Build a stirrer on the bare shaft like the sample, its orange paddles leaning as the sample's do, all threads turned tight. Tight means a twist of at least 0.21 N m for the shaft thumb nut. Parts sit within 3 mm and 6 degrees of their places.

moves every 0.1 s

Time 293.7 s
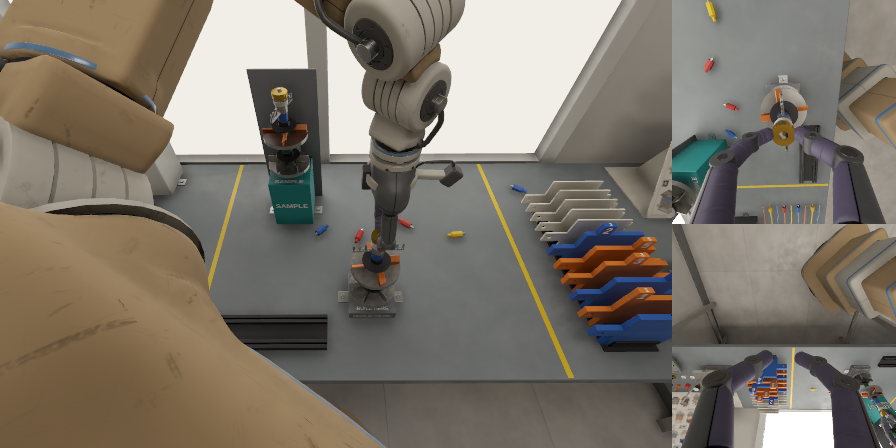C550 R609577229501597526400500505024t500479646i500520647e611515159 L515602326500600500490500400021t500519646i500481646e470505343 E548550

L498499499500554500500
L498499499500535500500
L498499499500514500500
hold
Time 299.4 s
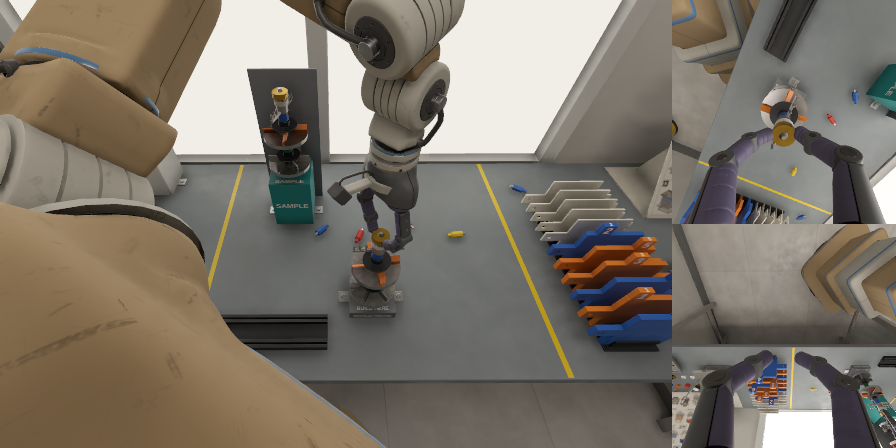C550 R610577229501597526400500505024t500479646i500520647e611515159 L515602326500600500457500590021t500519646i500481646e469510346 E548550

L499499499500557500500e503496497
L499498499500558500500
L499498499500556500500
L499499499500558500500
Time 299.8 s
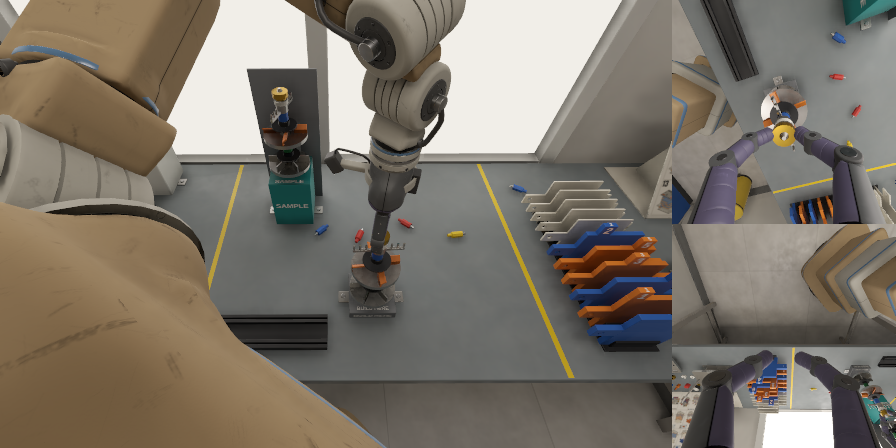C550 R610577229501597526400500505024t500479646i500520647e611515159 L515602326500600500536500593021t500519646i500481646e469509345 E548550

L499498499500557499500e501495497
L499498498500558499500
L499498498500557500500
L499499498500557500500
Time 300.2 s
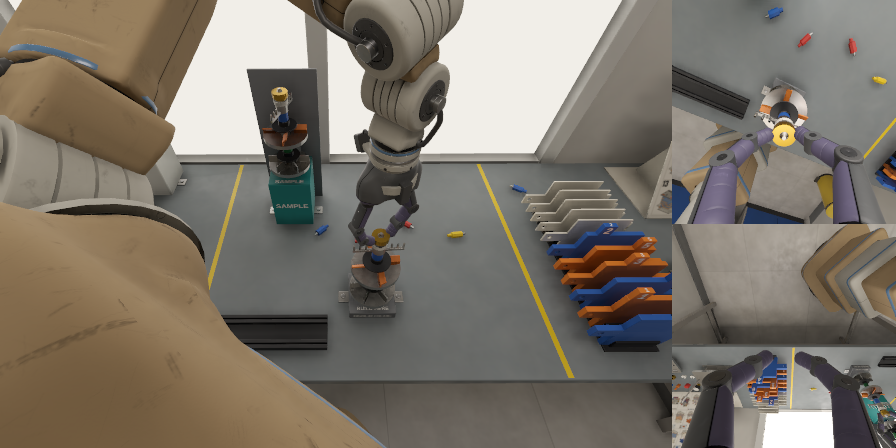C550 R610577229501597526400500505024t500479646i500520647e611515159 L515602326500600500589500546021t500519646i500481646e469507344 E548550

L498499498500557500500e502495497
L498498498500557500500
L498498498500557500500
L498499498500557500500
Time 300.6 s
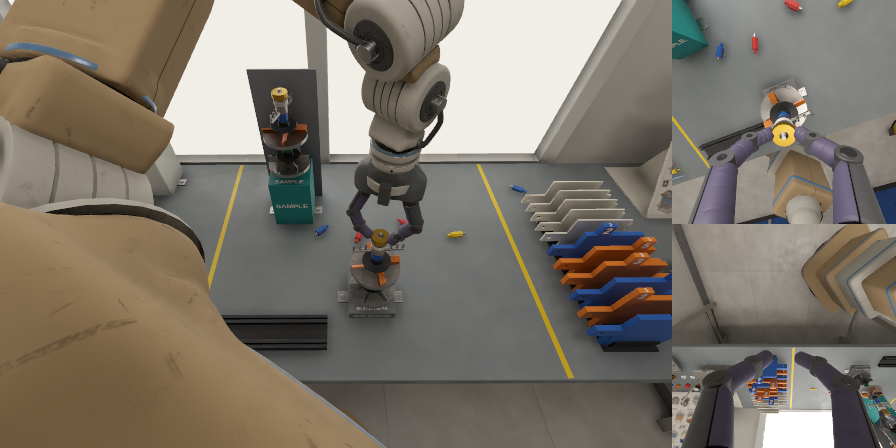C550 R609577229501597526400500505024t500479646i500520647e611515159 L515603326500600500591500458021t500519646i500481646e470506343 E548550

L498499499500558500500
L498498499500557500500
L498498499500557500500e500503501
L498499499500557500500
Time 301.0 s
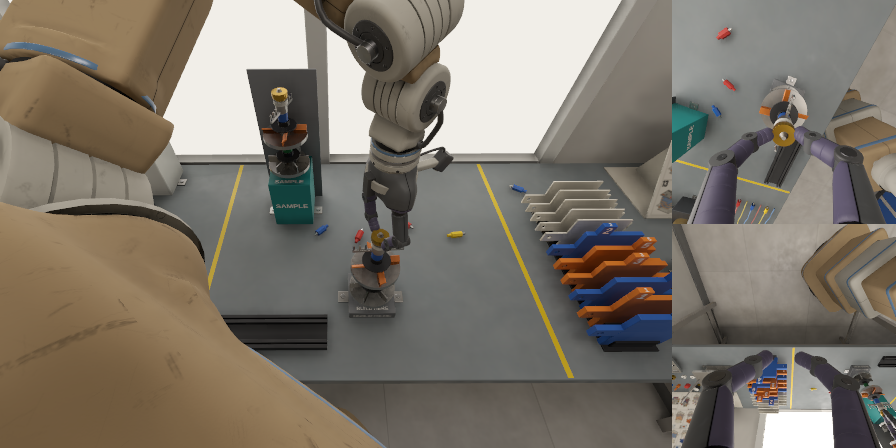C550 R609577229501597526400500505024t500479646i500520647e611515159 L515602326500600500531500405021t500519646i500481646e470506343 E548550

L497499499500557500500
L497498499500558500500
L498498499500553500500e502495497
L498499499500533500500
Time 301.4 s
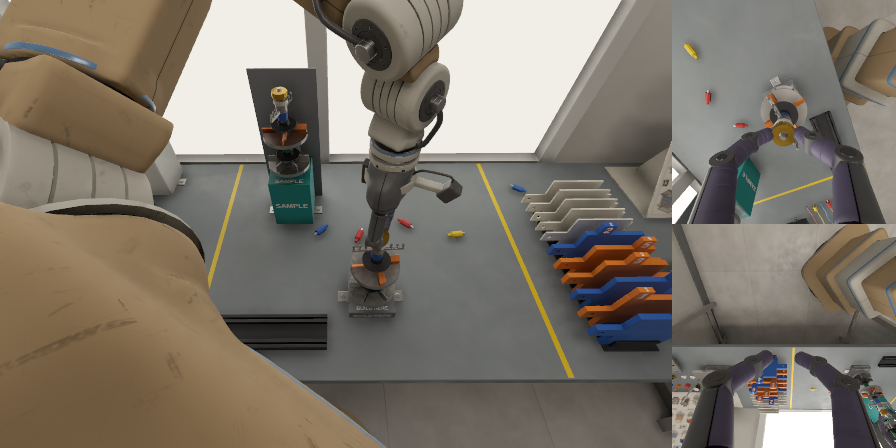C550 R609577229501597526400500505024t500479646i500520647e611515159 L515602326500600500453500412021t500519646i500481646e470505343 E548550

L498499500500514500500
hold
L498498500
Lt500488495i500518493
Lt500496498i500506498
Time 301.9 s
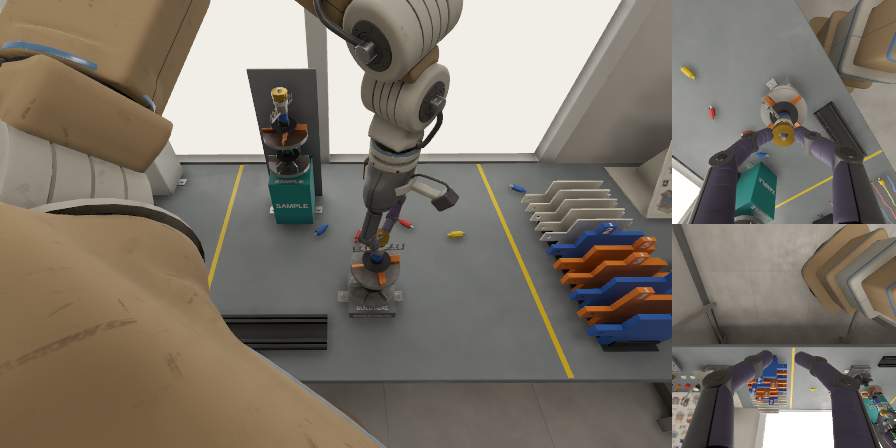C550 R609577229501597526400500505024t500479646i500520647e611515159 L515603326500600500443500418022t500519646i500481646e470504342 E548550

L498498500500498500500t500501500i500499500
L498498500500492500500t500503500i500497500
L498499500500483500500t500505500i500495500
L498499499500467500500
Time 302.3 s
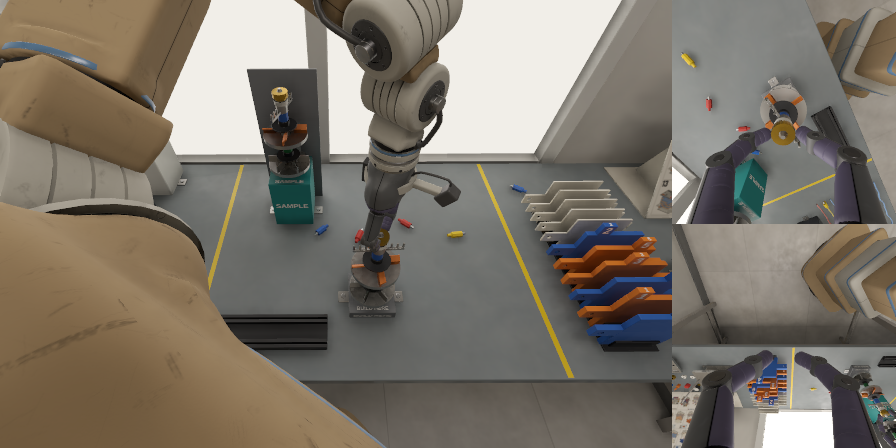C550 R610577229501597526400500505024t500479646i500520647e611515159 L515603326500600500458500409030t500523646i500477646e470505343 E548550

L499499499500451500500t500503500i500498500
L499499500500445500500i500499500e501503501
L499499500500443500500t500501500
L499499500500442500500
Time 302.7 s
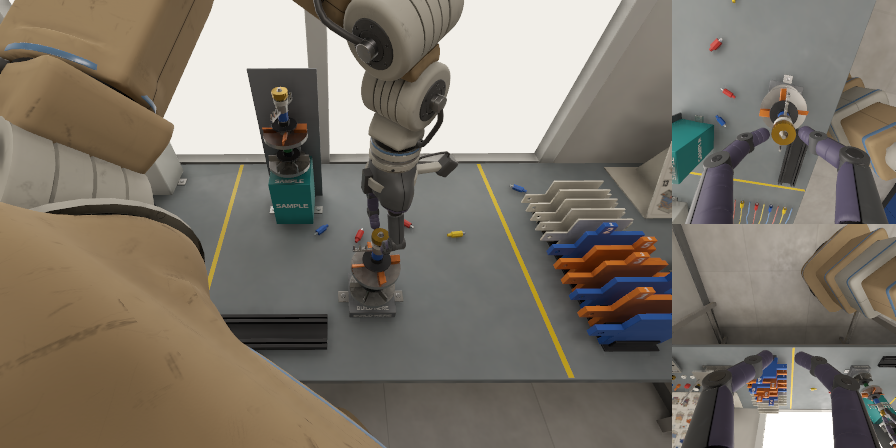C550 R610577229501597526400500505024t500479646i500520647e611515159 L515602326500600500535500406033t500525646i500475646e470506343 E548550

L499499499500442500500
L499499499500442500500e502503501
L498499500500443500500
L498499500500442500500
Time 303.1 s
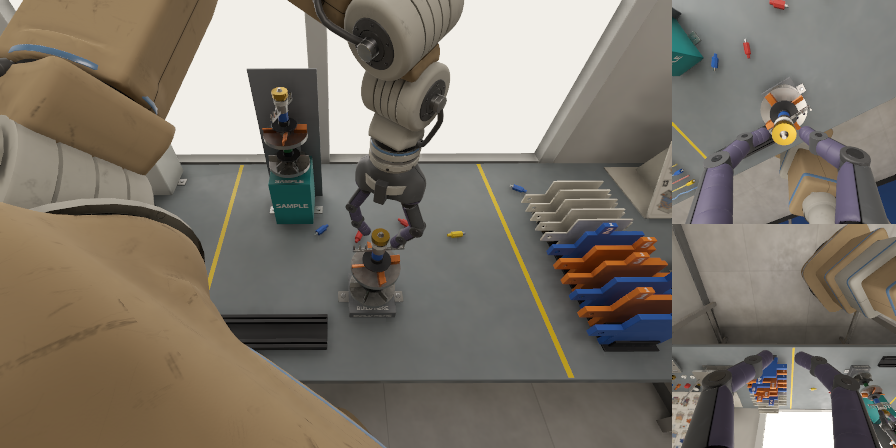C550 R610577229501597526400500505024t500479646i500520647e611515159 L514602326500600500593500463034t500525646i500475646e469508344 E548550

L499499499500443500500
L499499499500442500500e502503501
L499499499500443500500
L499499500500442500500
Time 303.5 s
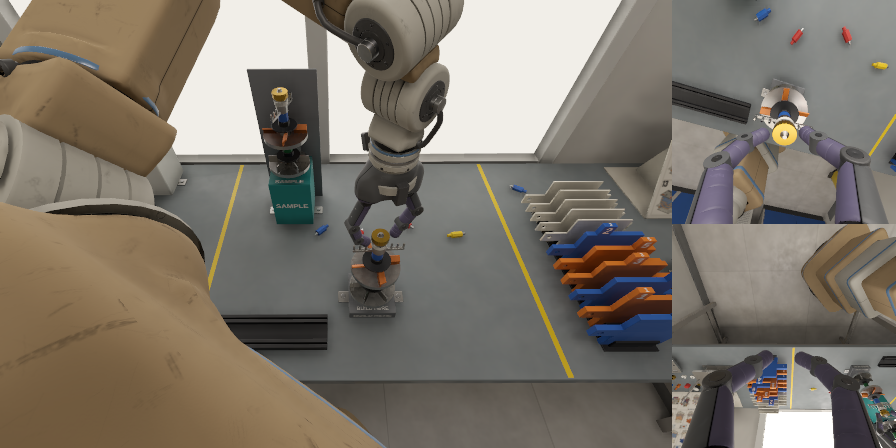C550 R610577229501597526400500505024t500479646i500520647e611515159 L515603326500600500590500543034t500525646i500475646e469509345 E548550

L499499500500442500500
L498499500500441500500e502501499
L499499499500443500500
L499498499500443500500
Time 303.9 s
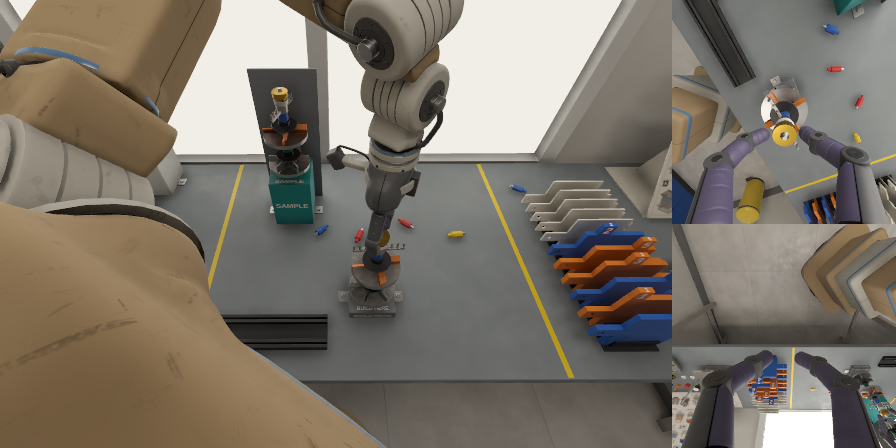C550 R610577229501597526400500505024t500479646i500520647e611515159 L515602326500600500529500596034t500525646i500475646e469510346 E548550

L499498499500443500500
L498499500500442500500
L499499500500441500500
L499499500500442500500e502503501
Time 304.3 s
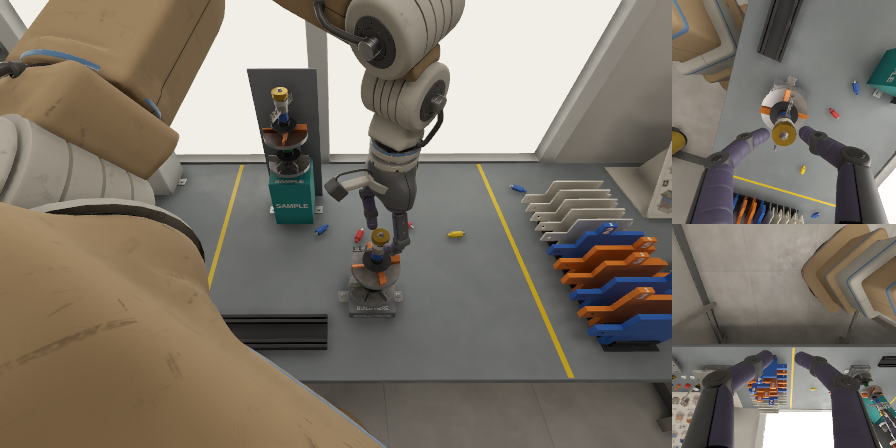C550 R610577229501597526400500505024t500479646i500520647e611515159 L515602326500600500449500586034t500525646i500475646e469513347 E548550

L499499499500441500500e502499499
L499499499500443500500e501494497
L499499499500443500500
L498499500500442500500e501500500
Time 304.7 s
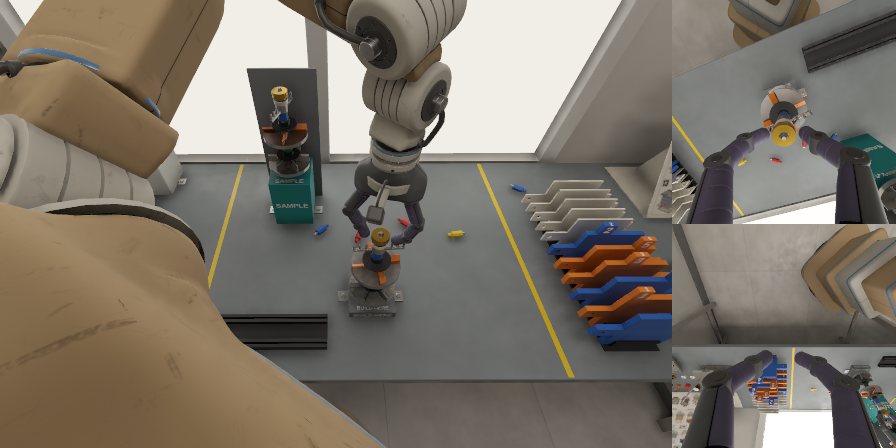C550 R610577229501597526400500505024t500479646i500520647e611515159 L515602326500600500405500530034t500525646i500475646e469512346 E548550

L499499500500443500500
L499499500500442500500
L498499499500446499500
L498499499500465499500e499501500
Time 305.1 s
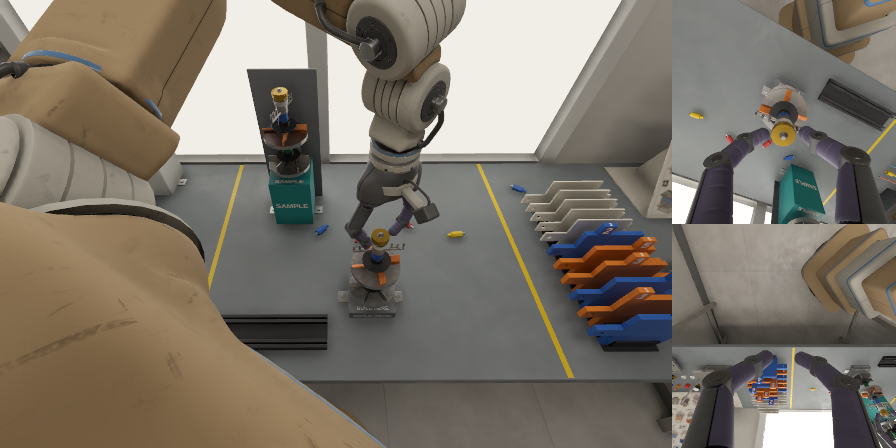C550 R610577229501597526400500505024t500479646i500520647e611515159 L514603326500600500416500446034t500525646i500475646e469514347 E548550

L498499500500486500500
hold
hold
L499499499500502500500t500495500i500505500
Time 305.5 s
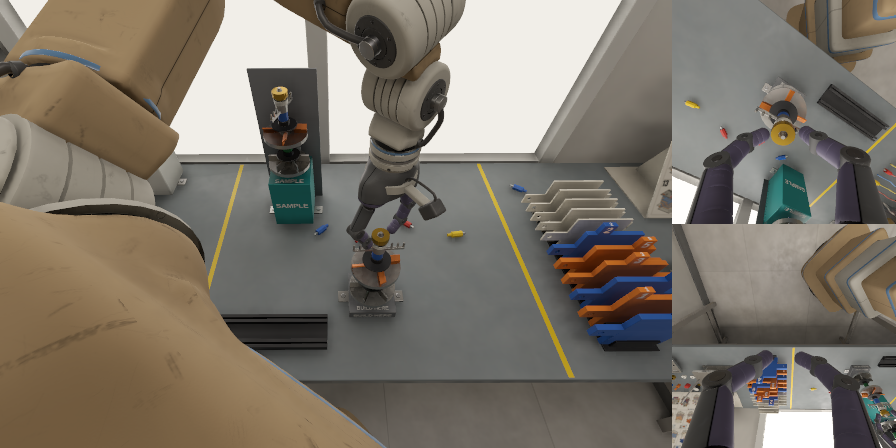C550 R610576229501597526400500505024t500479646i500520647e611515159 L514602326500600500419500442034t500525646i500475646e469513347 E548550

L499499499500505500500
L499499499500513500500t500495500
L499499500500522500500t500495500i500499500
L499499500500536500500t500495499i500508498
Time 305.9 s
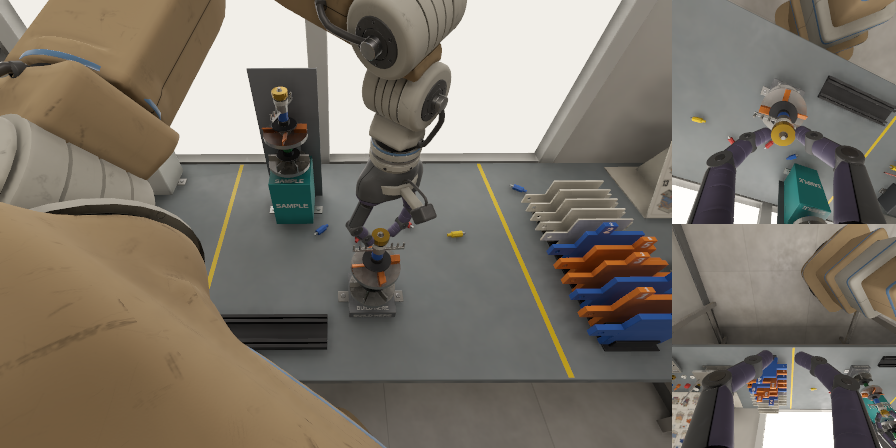C550 R610577229501597526400500505024t500479646i500520647e611515159 L515602326499600500407500463025t500520646i500478647e469513347 E548550

L499499500500547499500t500484493i500525489
L499499499500553499500t500474486i500539478e501496498
L499499500500554500500t500470483i500542474
L499498499500555500500i500542475
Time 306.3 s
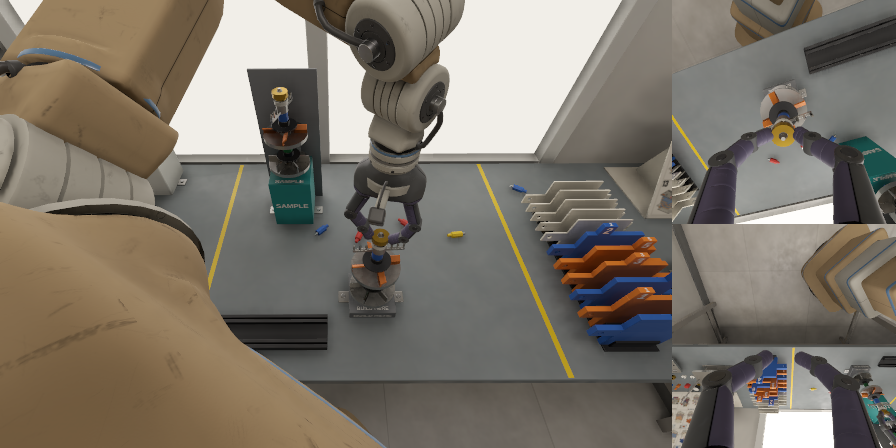C550 R610577229501597526400500505024t500479646i500520647e611515159 L515603326500600500407500536020t500518645i500481645e469512346 E548550

L499498499500556500500
L499498499500556500500e502495497
L499498499500555500500
L499498499500555500500
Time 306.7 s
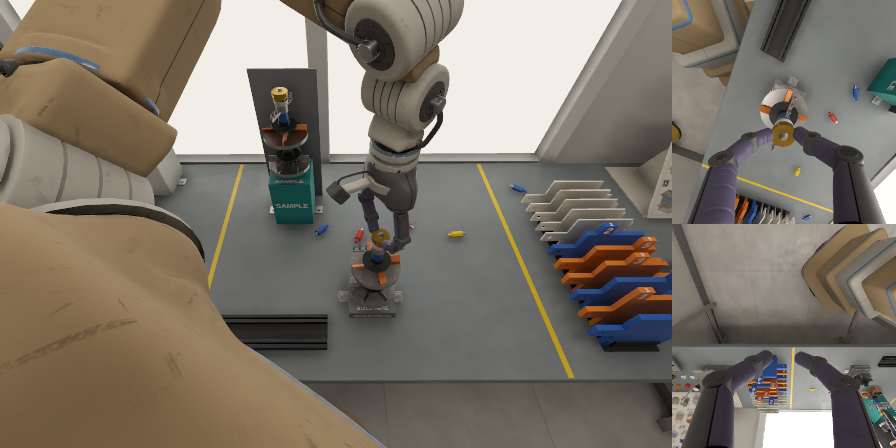C550 R609577229501597526400500505024t500479646i500520647e611515159 L515603326500600500461500592020t500518645i500481645e469510346 E548550

L499498499500555500500
L499498498500556500500e502494497
L499498498500555500500
L498498498500554500500
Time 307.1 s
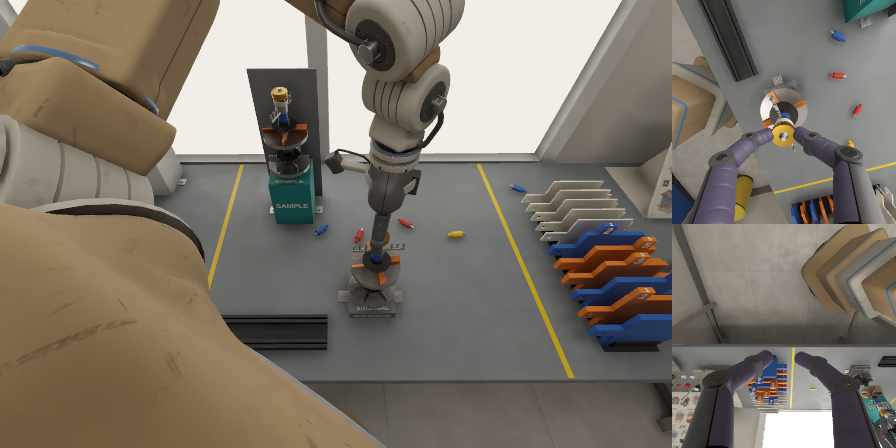C550 R609577229501597526400500505024t500479646i500520647e611515159 L515603326500600500537500593020t500518645i500482645e469509345 E548550

L498498498500555500500
L498498498500555500500e502495497
L498498499500555500500
L498498499500556500500
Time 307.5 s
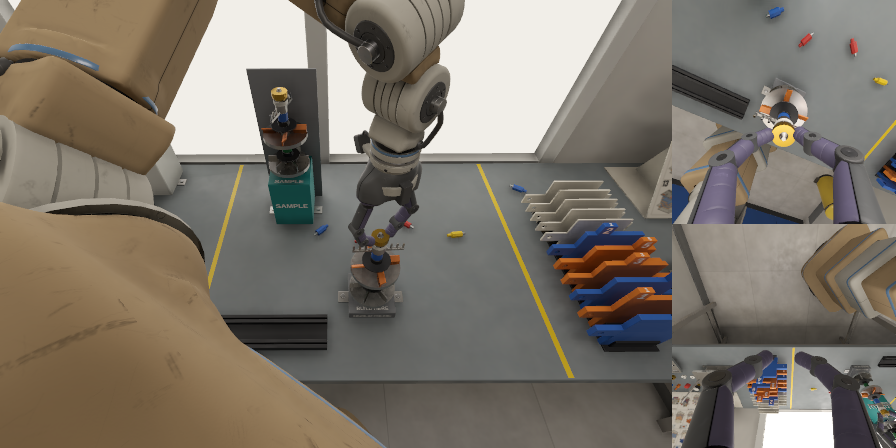C550 R609577229501597526400500505024t500479646i500520647e611515159 L515603326500600500592500538020t500518645i500482645e470507344 E548550

L498498499500553500500
L498498499500545500500e501496498
L498498499500536500500
L498498499500531500500
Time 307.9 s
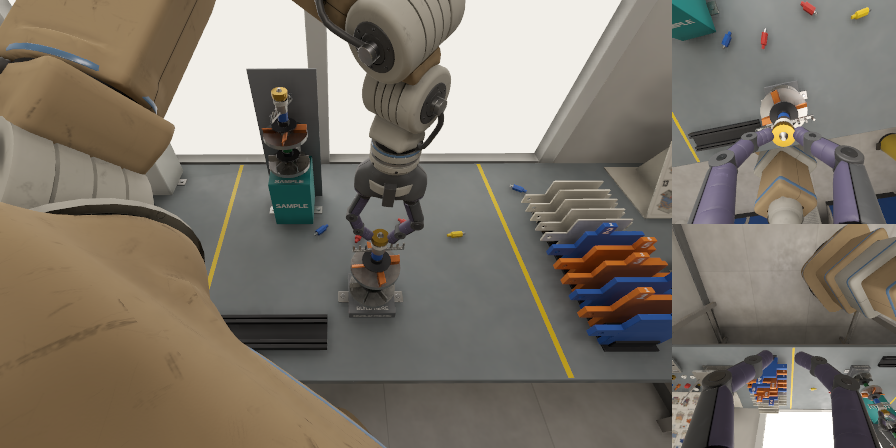C550 R609577229501597526400500505024t500479646i500520647e611515159 L515603326500600500598500478020t500518645i500482645e470506343 E548550

L498498499500528500500
L497498499500518500500
hold
hold
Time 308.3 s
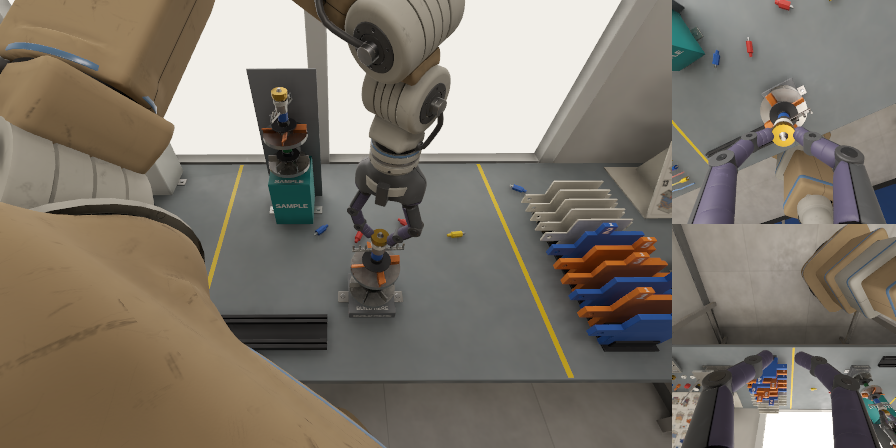C550 R609577229501597526400500505024t500479646i500520647e611515159 L515603326500600500591500458020t500518645i500482645e470506343 E548550

L498498499500508500500
L498498499500517500500
L497498499500525500500
L497498499500529500500e499503502
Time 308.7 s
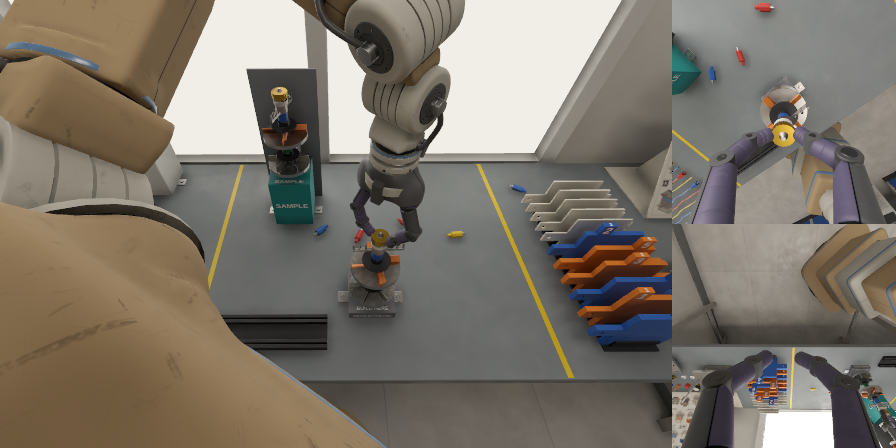C550 R609577229501597526400500505024t500479646i500520647e611515159 L515603326500600501577500437020t500518645i500482645e470506343 E548550

L498498499499520500500
L498498499499509500500
L497498499500502500500
hold
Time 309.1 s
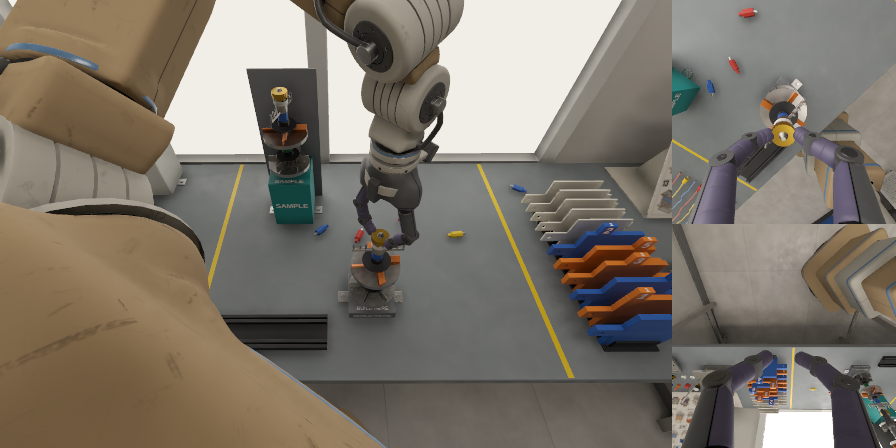C550 R609577229501597526400500505024t500479646i500520647e611515159 L515603326500600500569500427020t500518645i500481645e470506343 E548550

hold
L498498499500508500500
L498498499500516500500
L497498499500523500500
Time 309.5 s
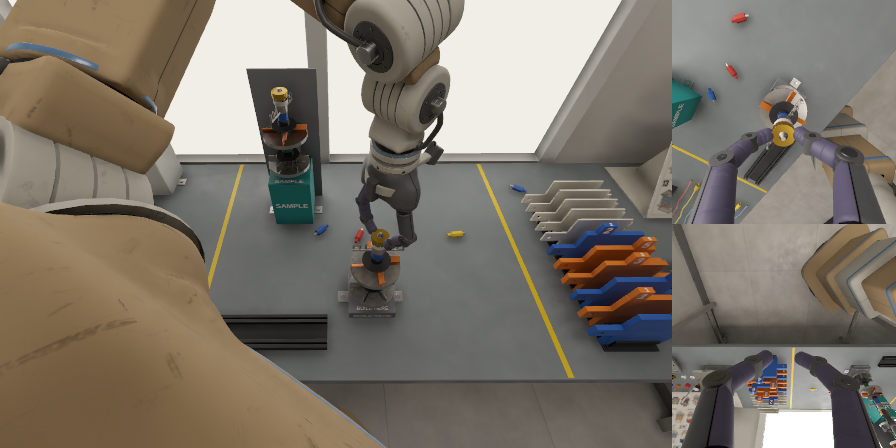C550 R609577229501597526400500505024t500479646i500520647e611515159 L515603326500600500558500418020t500518645i500481646e470506343 E548550

L498498500500526500500
L498498500500527500500
L498498500500526500500
L498498500500517500500
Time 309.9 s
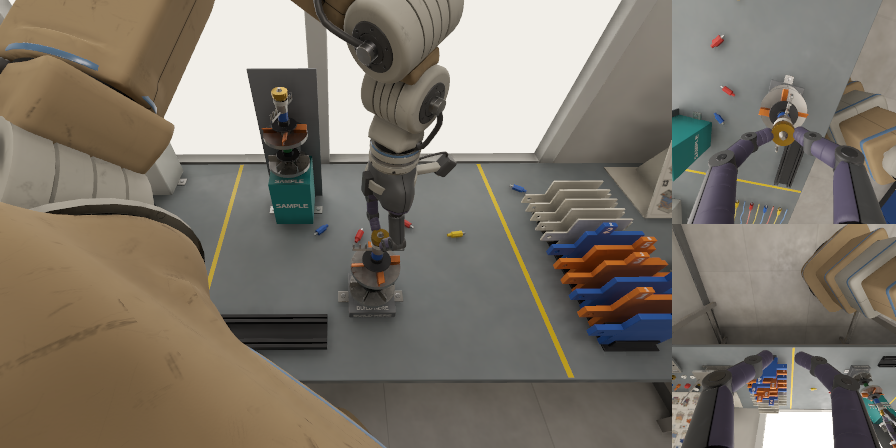C550 R609577229501597526400500505024t500479646i500520647e611515159 L515603326500600500526500403021t500518645i500481646e470506343 E548550

L498498500500508500500
hold
hold
L498498500500509500500
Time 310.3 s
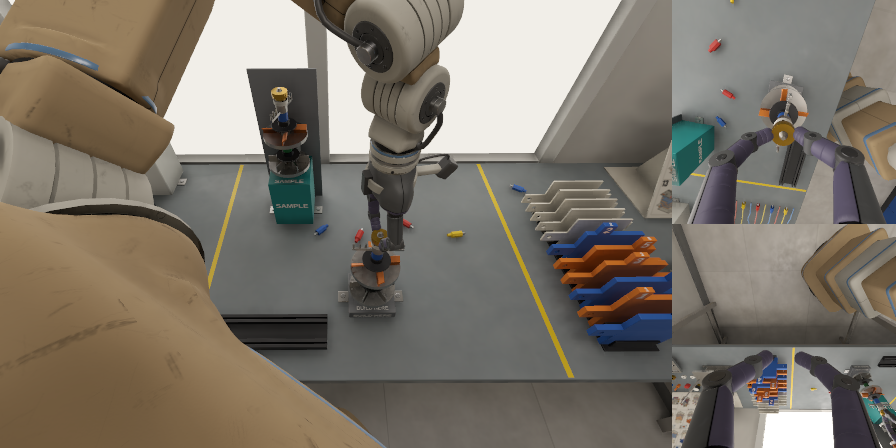C550 R609577229501597526400500505024t500479646i500520647e611515159 L515603326500600500523500403021t500518645i500481646e470506343 E548550

L498498500500518500500
L498498500500526500500
L501498500500530499500
L503498500500521499500
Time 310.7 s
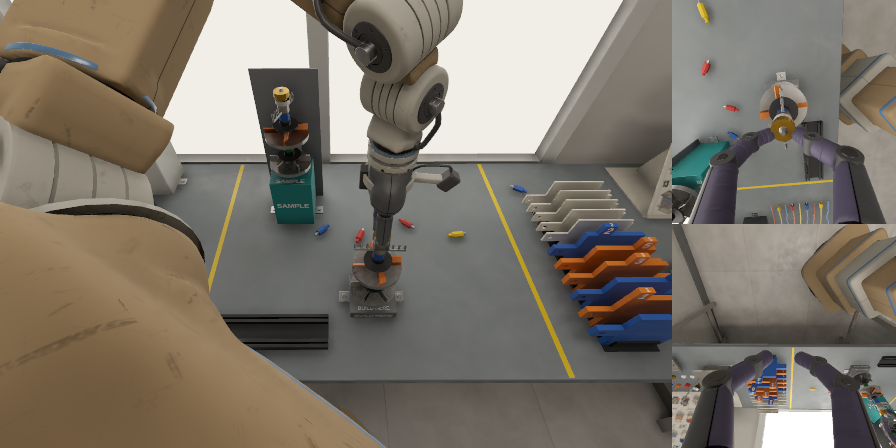C550 R610576229502597526400500505024t500479646i500520647e612515159 L514603326499600500488500401018t500517644i500482646e471506343 E548550

hold
L505498499500502499500
hold
Lt500478490i500532483
Lt500492498i500512496
L505498499500499499500t500501500i500499500
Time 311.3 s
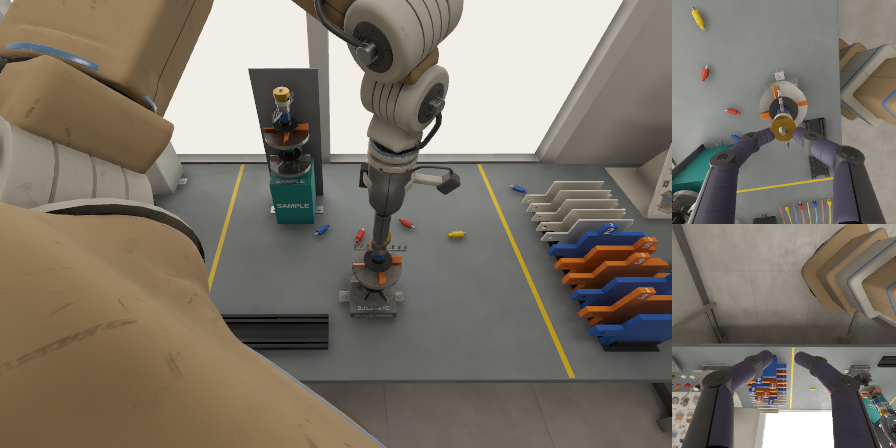C550 R610577230502597526400500505024t500479646i500520647e612515159 L514603327499600500485500401019t500518645i500482646e471506343 E548550

L504498498500493499500t500503500i500497500
L504498498500484499500t500503499i500496500
L501499499500469499500e500500500
L499499499500455499500
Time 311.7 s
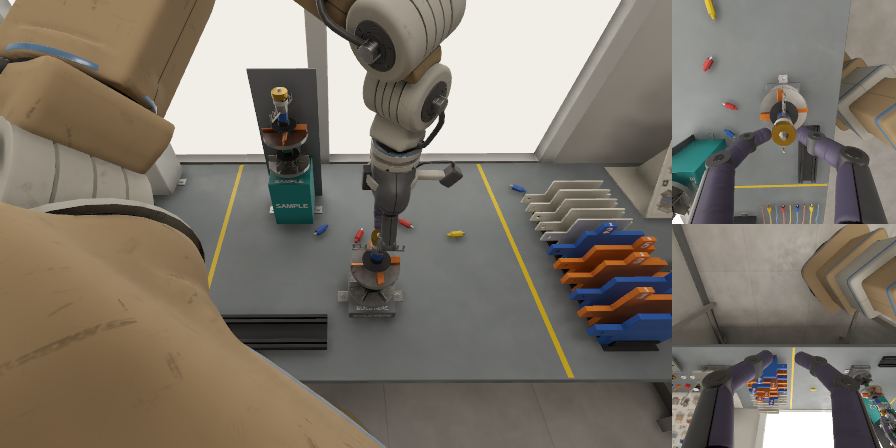C550 R610577229501597526400500505024t500479646i500520647e611515159 L515603326500600500509500400028t500522645i500478646e470506343 E548550

L498498499500448499500
L498499499500447500500i500499500
L498499500500446500500t500502501i500498500
L499499500500451500500e501502501
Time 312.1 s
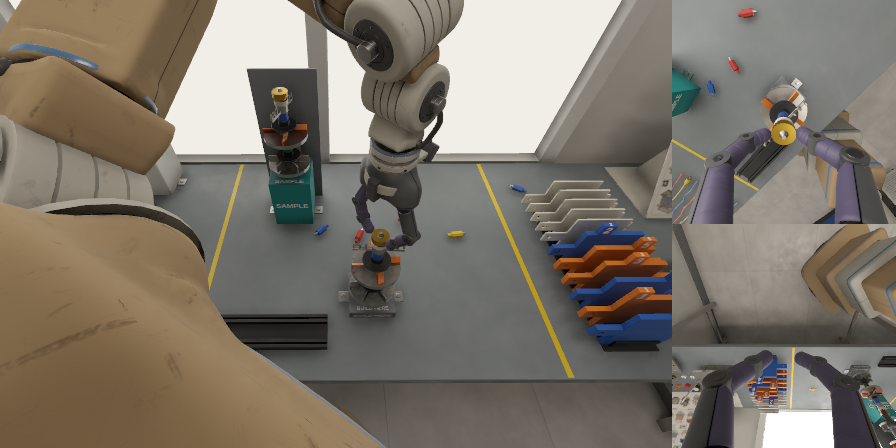C550 R610577229501597526400500505024t500479646i500520647e611515159 L515603326500600500574500433029t500522644i500477646e469508344 E548550

L499499500500468500500t500502501
L499499499500488500500
Lt500501501
Lt500501501
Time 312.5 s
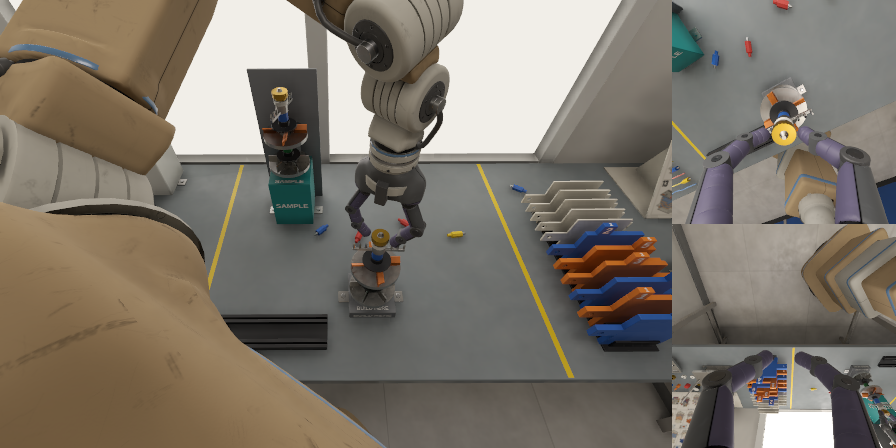C550 R610577229501597526400500505024t500479646i500520647e611515159 L515603326500600500590500457032t500525646i500476646e469508344 E548550

Lt500496501i500504501
hold
Lt500495500i500504500
Li500506500
L499499500500501500500t500499500i500506500
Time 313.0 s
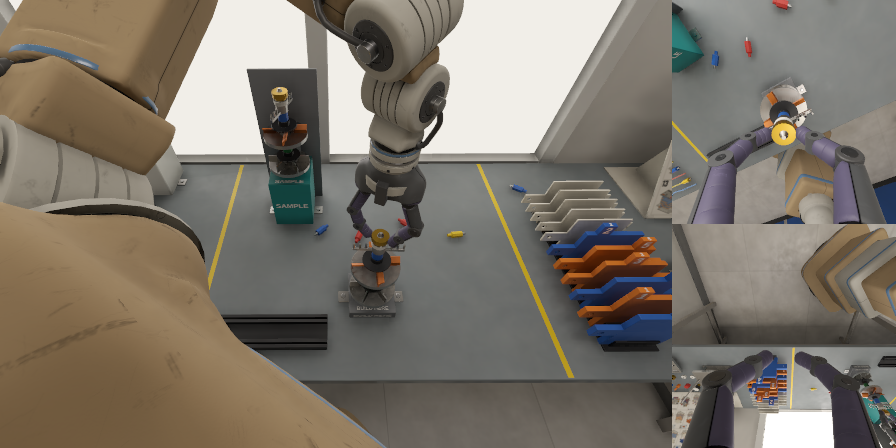C550 R610577229501597526400500505024t500479646i500520647e611515159 L515603326500600500590500457025t500521647i500479647e469508344 E548550

Lt500493498i500508498
L499499500500501500500t500481492i500525488
L499499500500502500500t500470485i500539477
L499499500500504500500t500468482i500543472
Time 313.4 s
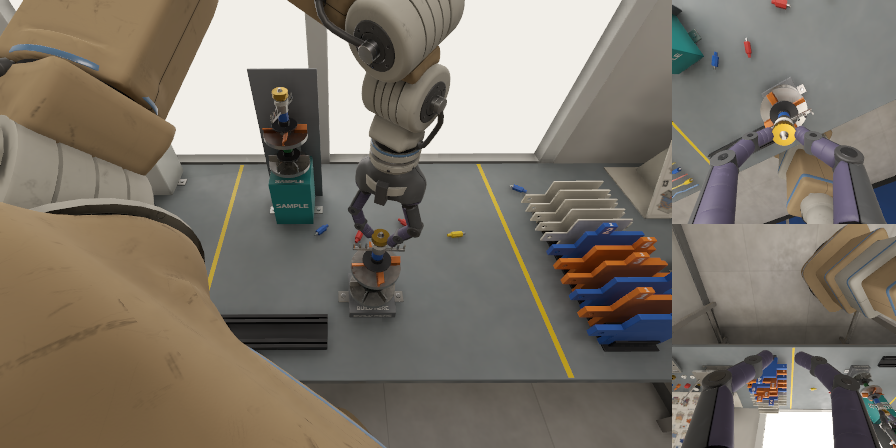C550 R610577229501597526400500505024t500479646i500520647e611515159 L515603326500600500589500455021t500519646i500482646e470508344 E548550

L499498500500509500500t500468483
L498498500500516500500
L498498500500523499500
L498498500500528499500
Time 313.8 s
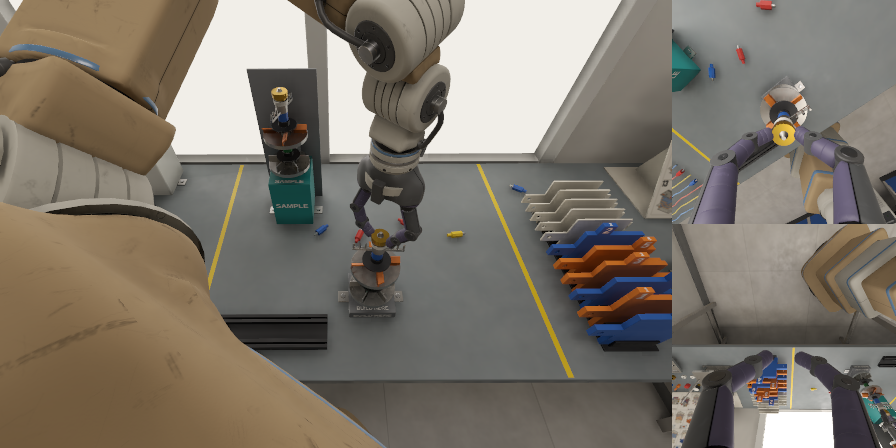C550 R610577229501597526400500505024t500479646i500520647e611515159 L514603326500600499579500438021t500519646i500481646e469508344 E548550

L499498501501530499500
L502498503501528499500
L503498503500518500500
hold
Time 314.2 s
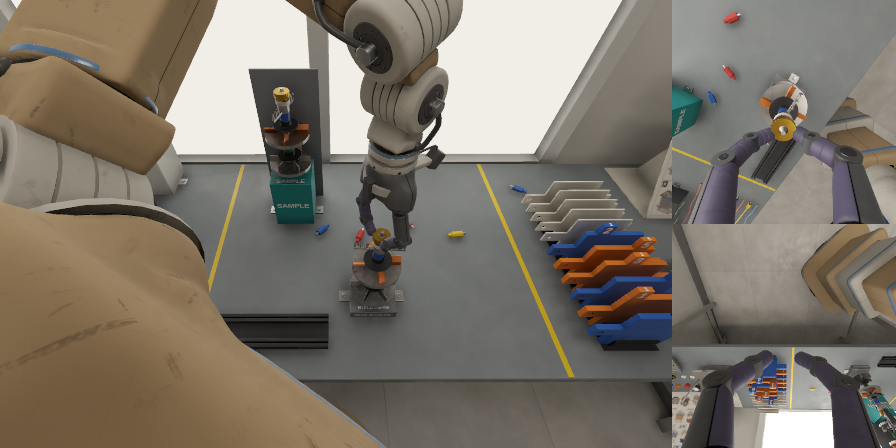C550 R610577230501597526400500505024t500479646i500520647e612515160 L514603326499600499552500415018t500517645i500483646e471508345 E548550

L504498503501502499500
hold
hold
Lt500477489i500533482
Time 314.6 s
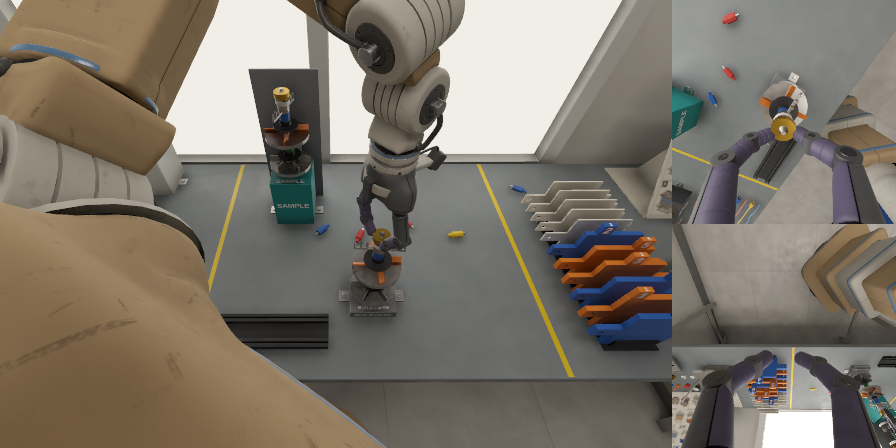C550 R610577230501597526400500505024t500479646i500520647e612515160 L514603326499600500552500414018t500517645i500483646e471507345 E548550

Lt500492497i500512496
Lt500501500i500499500
Lt500503500i500497500
Lt500504500i500496500
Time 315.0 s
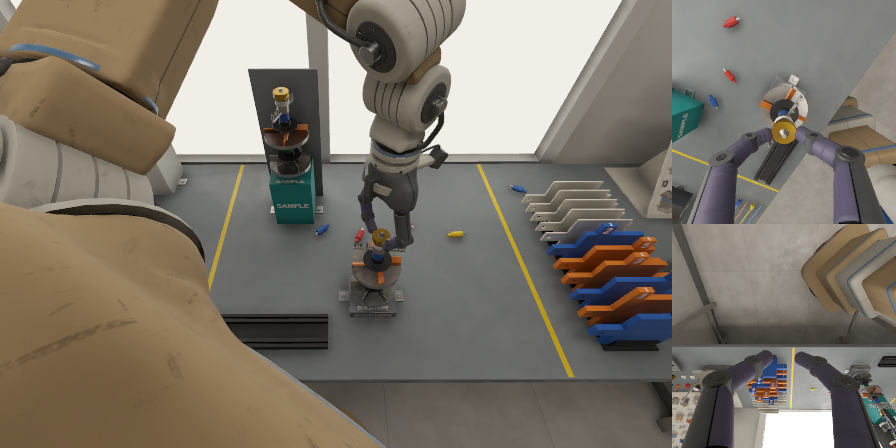C550 R610577230501597526400500505024t500479646i500520647e612515160 L515603326499600500551500414023t500520646i500480646e471507344 E548550

Lt500510500i500489500
Lt500512500
Lt500507500i500493500
Lt500502500
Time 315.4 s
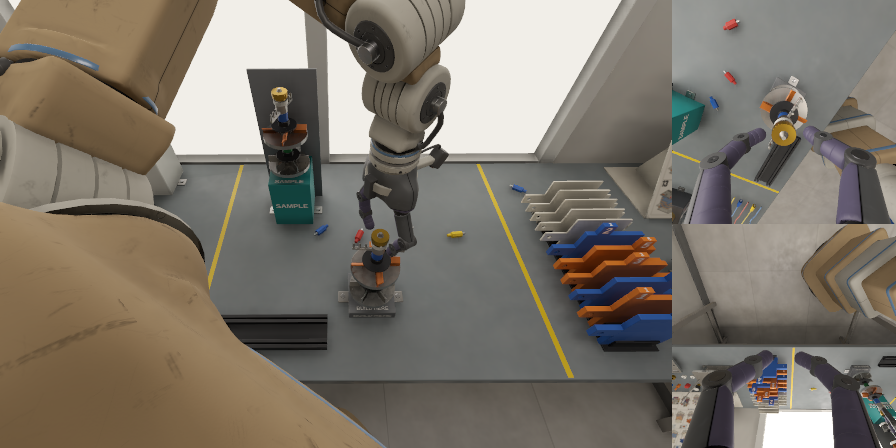C550 R610577229501597526400500505024t500479646i500520647e611515159 L515603326500600500551500414045t500532646i500470647e470507344 E548550

hold
hold
hold
L499496500
L498487500e496491496
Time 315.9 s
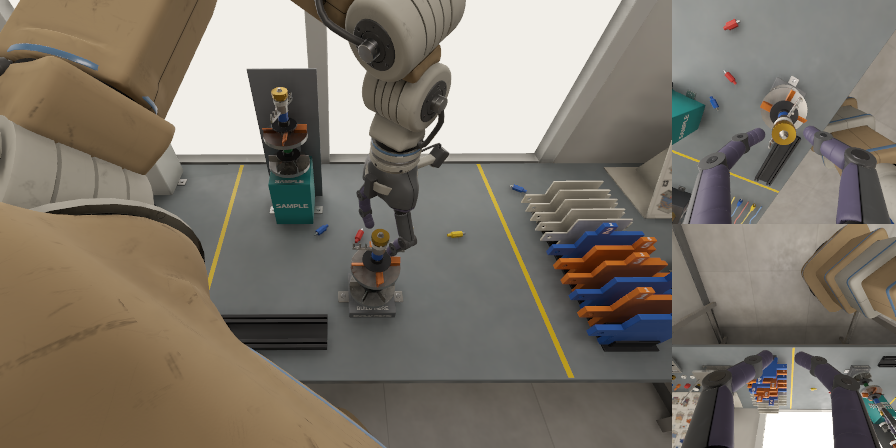C550 R610577229501597526400500505024t500479646i500520647e611515159 L515602326500600500551500414044t500531646i500470646e470507344 E548550

L500477501e494485493
L510473506
L523475512
L534482519
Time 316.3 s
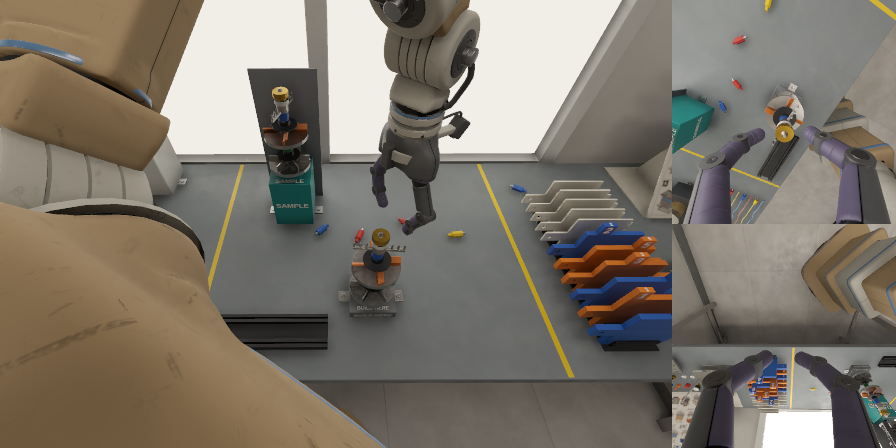C550 R610576229502597526400500505024t500479646i500520647e611515159 L519593329500600500551500414044t500531646i500470646e470501341 E548550

L540488523
L537492522
L529493517
L517495510
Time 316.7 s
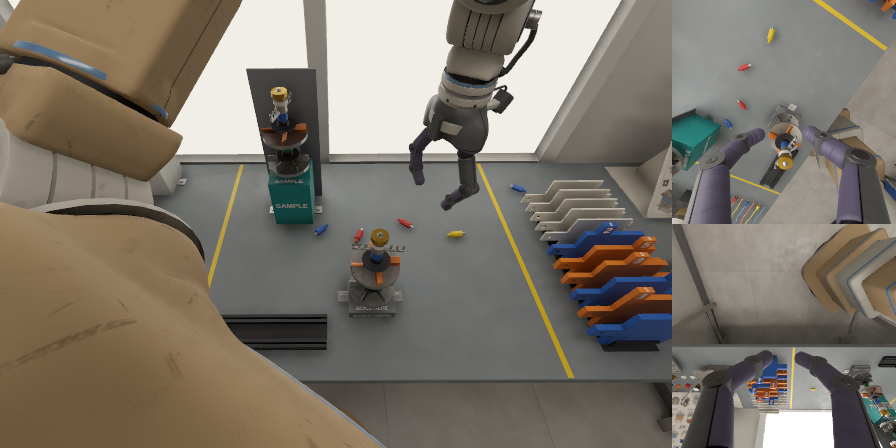C550 R609577229501597526400500505024t500479646i500520647e611515159 L534589338499600500551500414044t500531646i500470646e481502335 E548550

hold
hold
L498499500500500499500
L496500499500501499500t500496500i500504500
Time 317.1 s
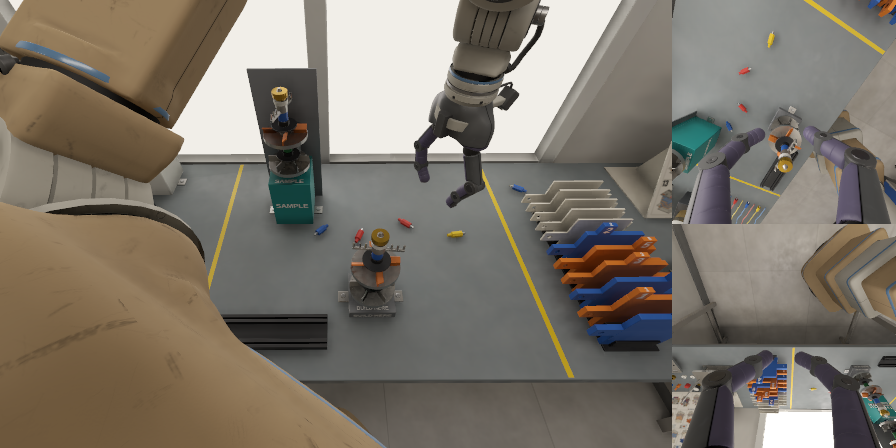C550 R609577229501597526400500505024t500479646i500520647e611515159 L536589339500600500550500414044t500531646i500470646e483502335 E548550

L484504492500505500500t500492498i500512497
L470508484500510500500t500496500i500504500
L459511477500513500500t500490498i500514497
L456513476500514500500t500502501i500497501e472500512
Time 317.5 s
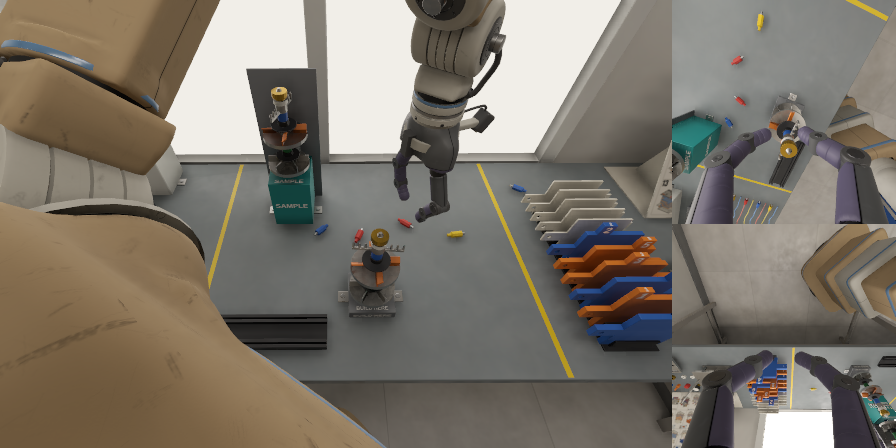C550 R609577229501597526400500505024t500479646i500520647e611515159 L524593332500600501538500407026t500522645i500480645e475502339 E548550

L462516479500509500500t500502501i500496501e480503509
L472518484499504500500e488507508
L485519492
L494518497t500501500
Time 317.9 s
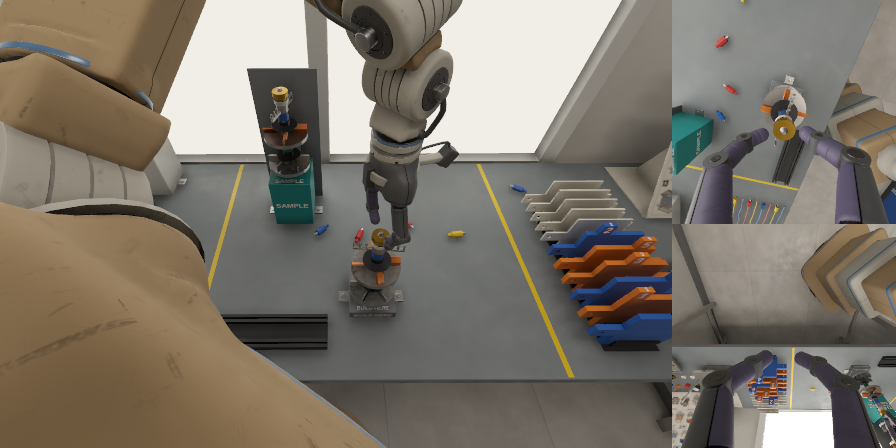C550 R610577229501597526400500505024t500479646i500520647e611515159 L515600326500600500532500405035t500526646i500474646e469504342 E548550

L498511499
hold
hold
hold
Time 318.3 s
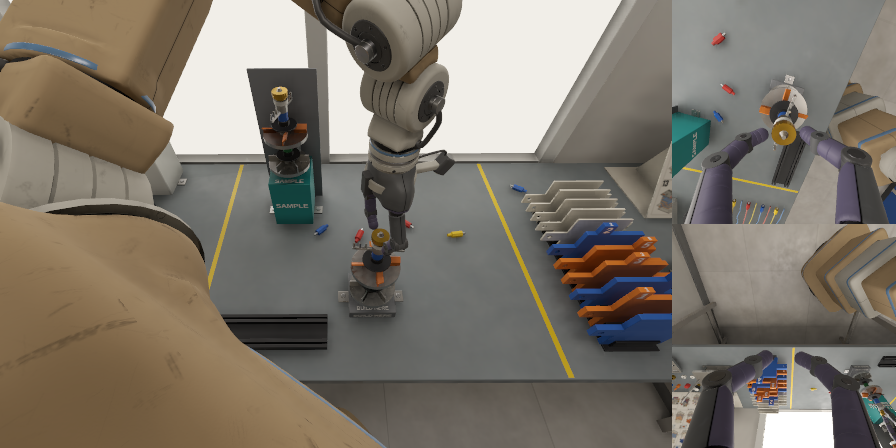C550 R610577229501597526400500505024t500479646i500520647e611515159 L514603326500600500532500405036t500527646i500474646e470506343 E548550

Lt500495500i500504500
hold
Lt500495500i500505500
L499499500500499500500t500495500i500504500
